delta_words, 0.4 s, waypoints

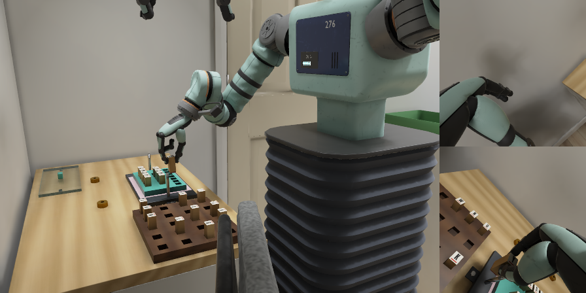R -122 248 823, 0 100 -1, -93 0 -37, 3, tips 13 29 104, 13 53 105, 5 37 55. L -35 -51 425, 0 100 0, 92 0 40, 81, tips 13 10 103, 18 -89 104, 3 -90 105. Base. Camera 350, 0 25 97, 100 1 0

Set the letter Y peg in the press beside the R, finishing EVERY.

R left 44 down 1 away 88 tipaway 0 close 3t501512495i502488496m500501498 L away 1 tipaway 0 B500500500
